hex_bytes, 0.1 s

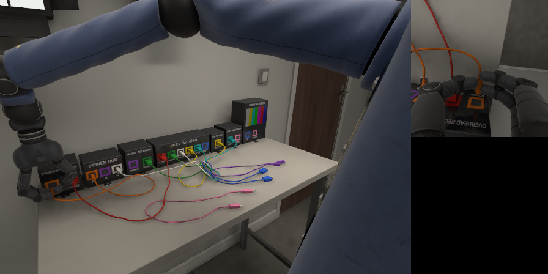R -458 380 571, 2 100 6, -80 5 -60, 2, tips 0 -14 159, 15 9 160, -15 12 161. Base. Camera 423, 0 33 95, 100 0 0

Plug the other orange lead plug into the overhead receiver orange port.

7FF7F080A800800800FFF800800800800800800800800800800800800
